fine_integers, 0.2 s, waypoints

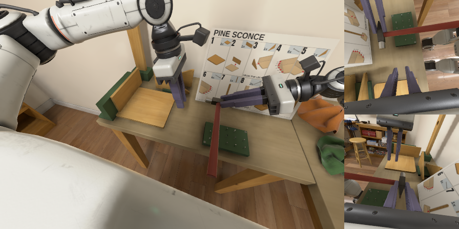R 484 -51 113, -5 86 -50, 100 6 0, 21. L 423 93 120, 2 -25 -97, -100 -6 -1, 23. Base. Head 20 52. Camera 141 26 415, 58 21 -79, 34 -94 0
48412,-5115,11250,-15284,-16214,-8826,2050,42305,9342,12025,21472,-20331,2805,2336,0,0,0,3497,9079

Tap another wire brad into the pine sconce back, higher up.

48746,-11276,11947,-15304,-16124,-8780,21,40728,3540,12096,20988,-19863,3607,2036,-1,2,1,3478,9075
